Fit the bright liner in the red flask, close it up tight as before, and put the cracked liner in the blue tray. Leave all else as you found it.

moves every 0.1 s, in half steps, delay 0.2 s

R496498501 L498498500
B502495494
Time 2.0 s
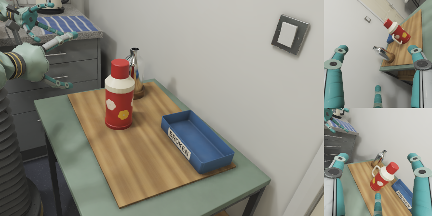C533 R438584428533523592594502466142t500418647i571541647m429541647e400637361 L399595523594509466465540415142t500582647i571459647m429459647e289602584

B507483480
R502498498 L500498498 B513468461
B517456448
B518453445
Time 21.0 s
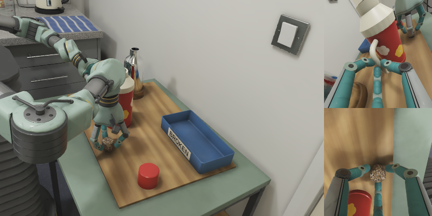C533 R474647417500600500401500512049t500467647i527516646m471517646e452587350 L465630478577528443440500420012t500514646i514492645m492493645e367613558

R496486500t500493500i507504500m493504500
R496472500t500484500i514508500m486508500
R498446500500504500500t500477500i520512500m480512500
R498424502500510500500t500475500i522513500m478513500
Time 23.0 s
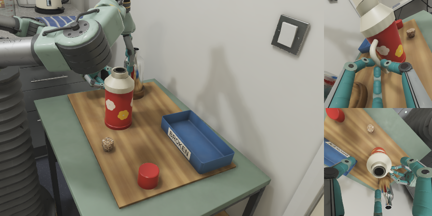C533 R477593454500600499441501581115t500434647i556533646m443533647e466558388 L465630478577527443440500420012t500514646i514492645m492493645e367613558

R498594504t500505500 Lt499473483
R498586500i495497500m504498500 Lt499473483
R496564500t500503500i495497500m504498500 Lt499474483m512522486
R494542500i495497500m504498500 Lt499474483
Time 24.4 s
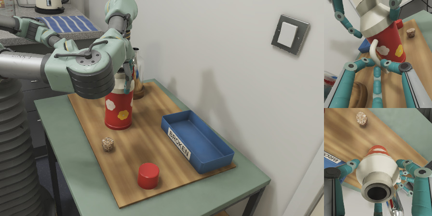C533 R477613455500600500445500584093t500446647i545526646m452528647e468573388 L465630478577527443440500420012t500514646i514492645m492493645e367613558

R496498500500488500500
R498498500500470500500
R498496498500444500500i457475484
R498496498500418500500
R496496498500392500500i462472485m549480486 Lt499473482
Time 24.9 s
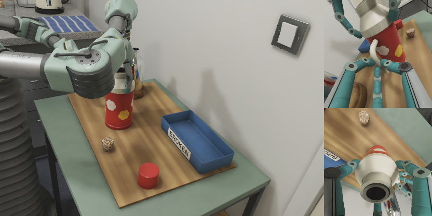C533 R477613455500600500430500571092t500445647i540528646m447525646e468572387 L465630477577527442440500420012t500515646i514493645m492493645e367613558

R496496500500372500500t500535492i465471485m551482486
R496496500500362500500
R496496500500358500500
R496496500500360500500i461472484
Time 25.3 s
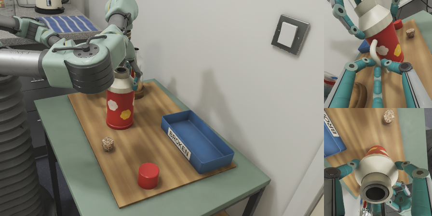C533 R478613455500600500401500516092t500445647i543526646m450527647e468568386 L465630477577528443440500420012t500515646i514493645m492494645e367613558

R496496500500360500500
R496496502498360502500i458473484m545477486
R496498502498360502500
R496498502498360500500
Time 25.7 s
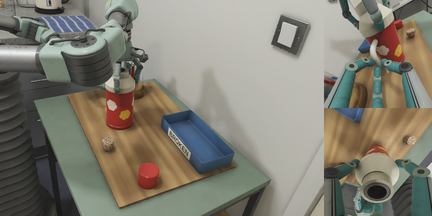C533 R478613455501600500422501438092t500445646i545525646m452528647e467563386 L465630477577527443440500420012t500515646i514493645m492494645e367613558

R494496502500360500500
R494496502500360500500 L496496500
R494496502500360502500
R494496502500362502500i457475484
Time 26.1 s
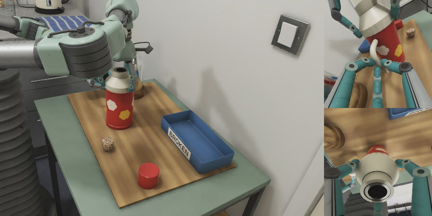C533 R478613455501600500505500400092t500445646i546525646m453529647e466559386 L465630477577527443440500420011t500515646i514493645m492494645e367613558

R494496502500362502500
R494496502500362500500
R492496502500364500500t500526496i466480490m534481492
R492496502500376500500t500509500i488493499m512493500
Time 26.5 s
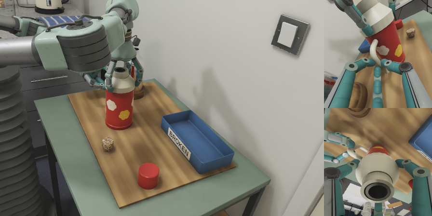C533 R478613456500600500570500429092t500446646i546525646m453529647e466556386 L465630477577527443440500420011t500515646i514493645m492494645e367613558

R492496500498396502500t500499500i501500500m499500500
R494496500498434502500t500497500i501500500m498501500
R496498500t500496500i502500500m498501500
R496498500500510500500t500496500i503500500m497501500
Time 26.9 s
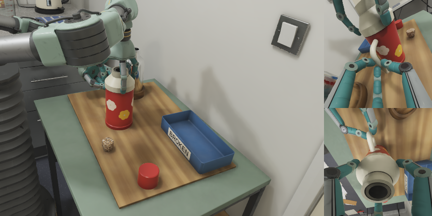C533 R477613456500600500599500488098t500444646i548528646m450530647e465553386 L465630478577528443440500420011t500515646i514493645m492494645e367613558

R496498500500538500500t500495500i506503500m495502500
R496496500500576500500i506504500
R498496500500604500500i504503500m498500500 Lt499473482m511521487
R498496500500622498500i501501500
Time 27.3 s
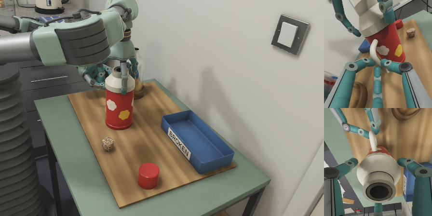C533 R477613456500600500593500462108t500439646i554531646m446532647e465554386 L465630478577528443440500420011t500515646i514493645m492493645e367613558

R498498500500628498500
R496498500500630500500i499500500
R496496500500630500500
R496496498500630500500
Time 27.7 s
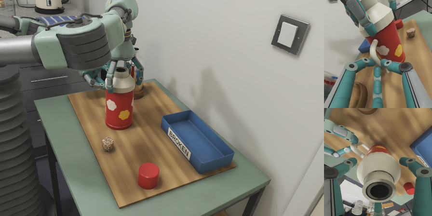C533 R477613456500600500549500413109t500438646i555531646m446531647e466557386 L465630478577528443440500420011t500515646i514493645m492493645e367613558

R498496500500630498500
R496498500500630500500
R496498500500630500500
R496498500500630500500
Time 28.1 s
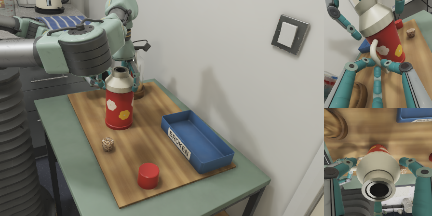C533 R477613456500600500464500407109t500438646i554531646m446531647e467560386 L465630478577528443440500420011t500515646i514493645m492493645e367613558

R498496500500630500500e506528508
R496496500500628500500
R496498498500628500500
R496498500498630500500
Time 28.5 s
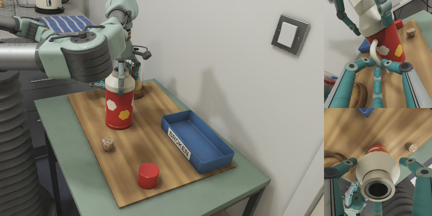C533 R477613455500600500409500459109t500438646i554531646m446531647e467564386 L465630478577528443440500420011t500515646i514493645m492493645e367613558

R496498500498630500500
R496496500500630500500
R496496500500630500500
R498496500500630500500
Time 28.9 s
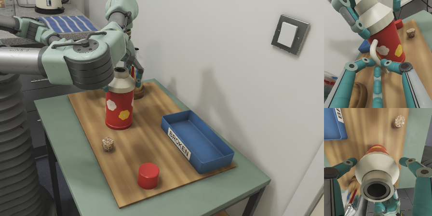C533 R477613455500600500404500527109t500438646i554531646m446531647e468568387 L465630478577528443440500420011t500515646i514493645m492493645e367613558

R498498500500626500500t500504500i496498500m503498500
R496498500498610500500t500505500i495497500m504498500
R496498500500590500500i495497500m504498500
R496496500500556500500i495497500m504498500
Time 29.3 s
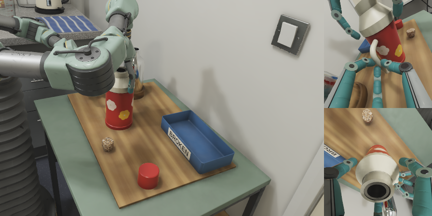C533 R477613455500600500448500586103t500441646i551530646m448530647e468572388 L465630478577528443440500420011t500515646i514493645m492493645e367613558

Ri495497500m504497500
Rt500502500i495497500m504497500
Rt500503500i499500500m499500500
Rt500504500m499500500
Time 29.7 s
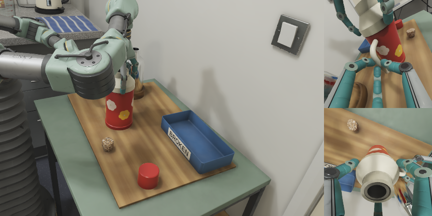C533 R477613455500600500471500596097t500443646i548527646m450529647e469573388 L465630477577527443440500420011t500515646i514493645m492493645e367613558

R496498500500496500500t500511500i483491499m516490499
R496496500500474500500t500524497i467481492m534480493
R498496500500444500500t500535493i455474484m546473485
R498496498500408498500m546475485
R498496498500382498500i458475484
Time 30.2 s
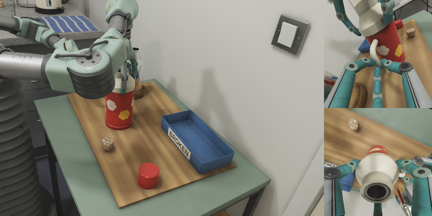C533 R477613455499600500458500591092t500446646i545526646m451527646e468572388 L465630477577528443440500420011t500515646i514493645m492494645e367613558

R498496498500366498500m546476485 Lt499473482i493516492m510521488
R498496500500362500500
R498496500500362500500
R498496500500362500500
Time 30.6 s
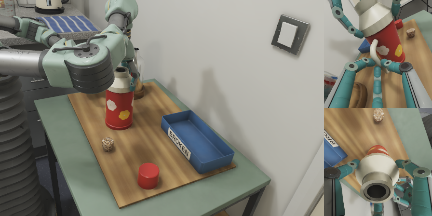C533 R478613455500600500408500538092t500446646i545526646m451528646e468568387 L465630477577528443440500420011t500515646i514493645m492494645e367613558

R498496500500362500500
R498496500500362500500
R498496500500362500500
R498496500500362500500
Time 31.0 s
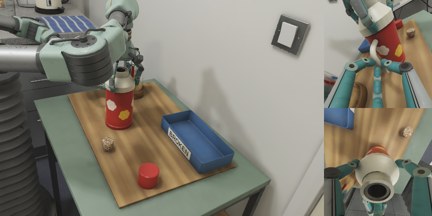C533 R478612455500600500409500458092t500446646i545526646m452528647e467563386 L465630477577528443440500420011t500515646i514493645m492494645e367613558

R498496502500360500500
R498496502500360500500
R498496502500362500500
R496496502500362500500
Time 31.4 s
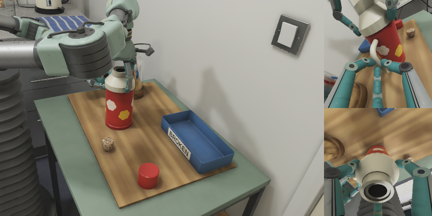C533 R478612455500600500471500404092t500446646i545526646m452528647e466559386 L465630477577528443440500420011t500515646i514493645m492494645e367613558

R496496502500362500500
R496496502500362500500
R496496502500362500500i457477484m546476485
R496496500500364500500t500526496i466482491m536482492
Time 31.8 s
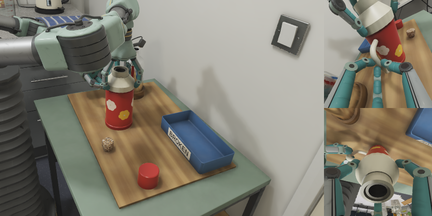C533 R478612456500600500551500414092t500446646i545525646m452528647e466556386 L465630477577528443440500420011t500515646i514493645m492494645e367613558

R496496500500372500500t500509499i488493499m513493499
R496496500500388500500t500499500i501500500m499500500
R496496500500426500500t500498500i502501500m498501500
R496496500500468500500t500497500i502501500m497502500
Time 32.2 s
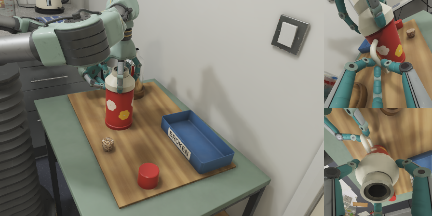C533 R478612456500600500597500474094t500444646i547526646m451528647e465553386 L465630477577528443440500420011t500515646i514493645m492494645e367613558

R496498500498510500500t500497500i503502500m497502500
R496498500498542500500t500494500i507504500m495503500
R496498500500580500500t500496500m498502500
R496496500500610498500i504503500
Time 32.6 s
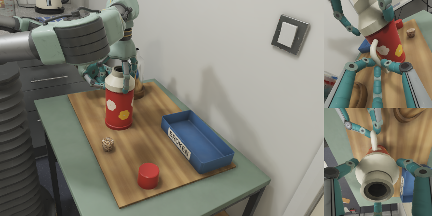C533 R478612456500600500597500475106t500439646i552529646m446530647e465553386 L465630478577528443440500420011t500515646i514493645m492494645e367613558

R496496500500630498500i501501500
R496496500500636500500
R498496500500638500500
R498498500500638500500e508530506
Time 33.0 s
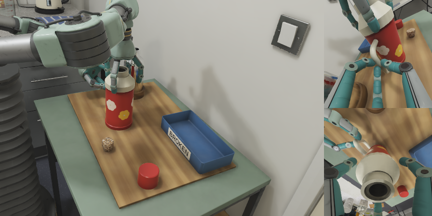C533 R478612456500600500553500415109t500438646i554531646m446531647e466555386 L465630478577528443440500420011t500515646i514493645m492494645e367613558

R498496500500638500500
R496498500500638500500
R496496500500638500500
R496498500500638500500
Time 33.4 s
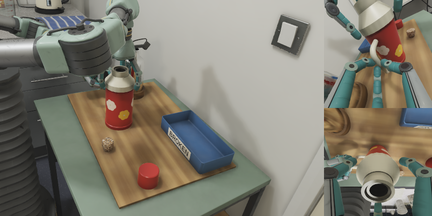C533 R478612456500600500483500402109t500438646i554531646m446531647e467560386 L465630478577528443440500420011t500515646i514493645m492494645e367613558

R496496500500638500500
R496498498498638500500
R496496500498638500500
R496498500498638500500
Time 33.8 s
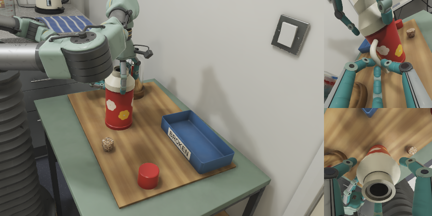C533 R478612455500600500415500447109t500438646i554531646m446531647e467563386 L465630478577528443440500420011t500515646i514493645m492494645e367613558

R496496500500638498500
R496498500500638500500
R496496500500638498500
R496498500500638500500
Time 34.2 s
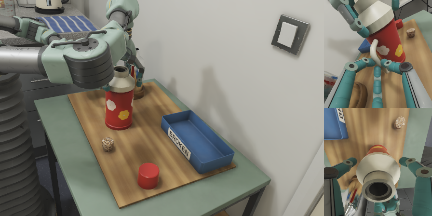C533 R478612455500600500404500527109t500438646i554531646m446531647e468567387 L465630478577528443440500420011t500515646i514493645m492494645e367613558

R496498500500638500500
R498498500500636500500t500505500i496498500m503498500
R498496500500620500500t500506500i495497500m504497500
R496496500500596500500m504497500
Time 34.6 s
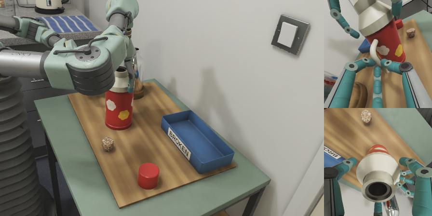C533 R478612455500600500455500589108t500438646i554531646m447531647e468572388 L465630478577528443440500420011t500515646i514493645m492494645e367613558

R496496500500558500500i495497500m504497500e500500504
Ri499500500m504498500
Rt500501500m505498500
R496496500500502500500t500502500m501500500 Li492517491m509520488
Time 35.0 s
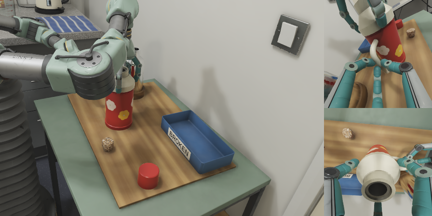C533 R478612455500600500498500600098t500443646i550528646m451528647e469573388 L465630477577528443440500420011t500515646i514493645m493494645e367614558

Rt500504500
Rt500506500i490495500m509495500
R496496502500494500500t500519499i472485497m527484496
R496496502500472500500t500531494i458476488m542475487
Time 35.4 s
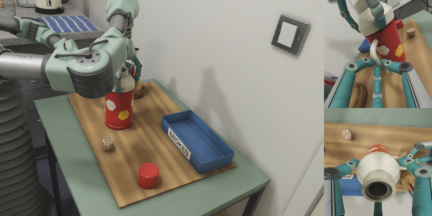C533 R478612455500600500499500600096t500445646i550528646m452528647e468573388 L465630478577528443440500420011t500515646i514493645m493494645e367614558

R496496502500442500500t500535493i455475485m544474484
R496496500500408498500i457475485m545476484
R496496500500382500500i457475486
R496496498500368500500m545477484
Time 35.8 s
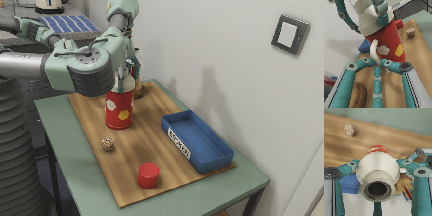C533 R478612455500600500462500593092t500446646i547527646m453526647e468571388 L465630477577528443440500420011t500515646i514493645m493494645e367614558

R496496498500364500500
R496496498500362500500
R496496498500362500500
R496496498500362500500
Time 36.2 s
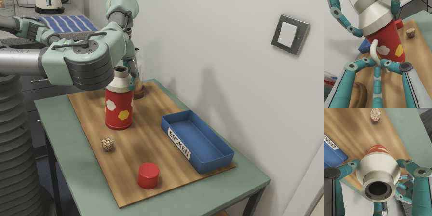C533 R478612455500600500411500545092t500446646i547528646m453526647e468566387 L465630477577528443440500420011t500515646i514493645m493494645e367614558

R496496498500362500500
R496496498500362500500
R498496498500362500500i458474486m545477484
R498496498500362500500
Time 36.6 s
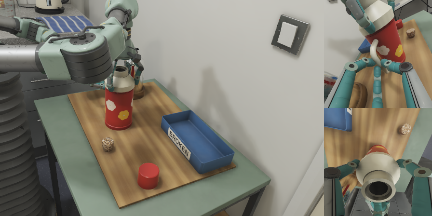C533 R478612455500600500407500464092t500446646i547528646m453526647e467562386 L465630477577527443440500420011t500515646i514493645m493494644e367614558

R498496498500362500500
R498496498500362500500
R498496498500364500500
R498496498500364500500
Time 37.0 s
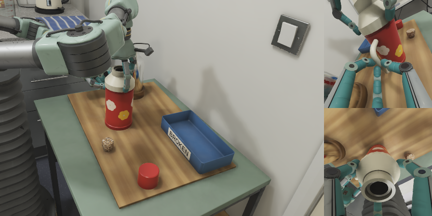C533 R478612455500600500473500404092t500446646i547527646m453526647e466559385 L465630477577527443440500420011t500515646i514493645m493494644e367614558

R500496498500362500500
R500496498500362498500
R500496500500362498500m545478485
R498496500500362498500
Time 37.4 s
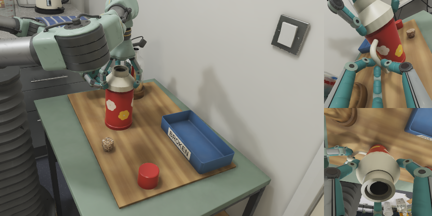C533 R478611455500600501544501410092t500446646i548527646m454526647e465556385 L465630477577527443440500420011t500515646i514493645m493494644e367614558

R500496500498366500500 Lm508520489
R500496500498382500500
R500494502500404498500
R498490502500440498500
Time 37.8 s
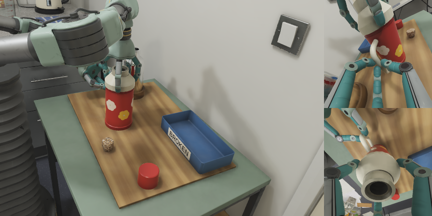C533 R478611455499600500597501476092t500446646i549526646m455527647e464553386 L465630477577528443440500420011t500515646i514493645m493494644e367614558

R498484500
R498484500
hold
R496494502500500500500
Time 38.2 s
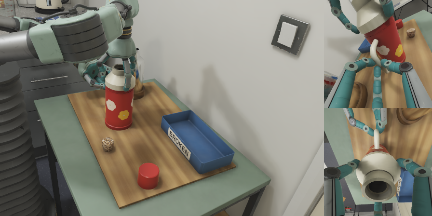C533 R478610455500600500600500495092t500446646i549526646m455527647e464551386 L465630478577528443440500420011t500515646i514493645m493494644e367614558

hold
hold
R496484500
R496466500
R496436500i455476486m543476485
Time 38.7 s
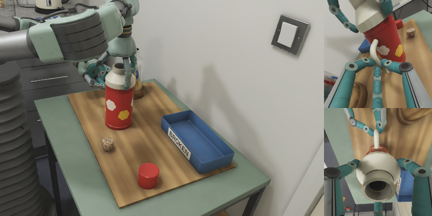C533 R478609455500600500600500495092t500446646i549526646m455527647e464551386 L465630478577528443440500420011t500515646i514493645m493494644e367614558

R498412498
R502402492500506500500
R510412480500514500500
R528450458500522500500
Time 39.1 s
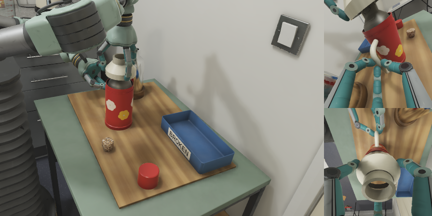C533 R479595454500600500600500493092t500446646i548527647m454527647e461544386 L465630478577528443440500420011t500515646i514493645m493494644e367614558

R545490434500528500500
R559530413500532500500
R563554403498536500500
R565568403498538500500
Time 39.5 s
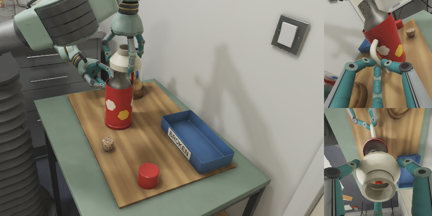C533 R485592445500600501598500479092t500446646i548527647m454527647e459543379 L465630478577528443440500420011t500515646i514493645m493494644e367614558

R561578409498540500500
R553590421500538498500
R545604432500538498500
R533616446500538498500
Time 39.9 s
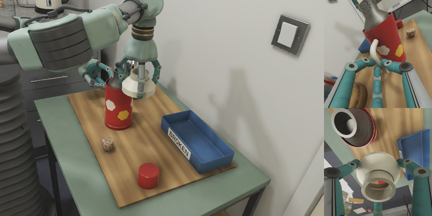C533 R497606429499600500590501457092t500446646i548527647m454527647e459553369 L465630477577528443440500420011t500515646i514493645m493494644e367613558

R526624458500538500500
R516630472500538500500
R510630482500538498500
R504620490500534498500
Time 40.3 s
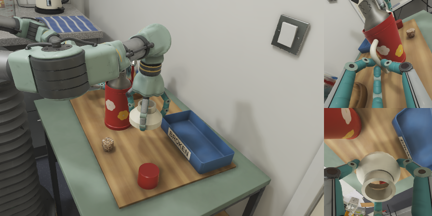C533 R503628420499600500578501437092t500446646i548527647m454527647e460564364 L465630477577528443440500420011t500515646i514493645m493494644e367613558

R500602494500528498500
R498572498500518500500
R496548500t500526496i465481492m534482491
R498522502t500509499i488493499m512494499
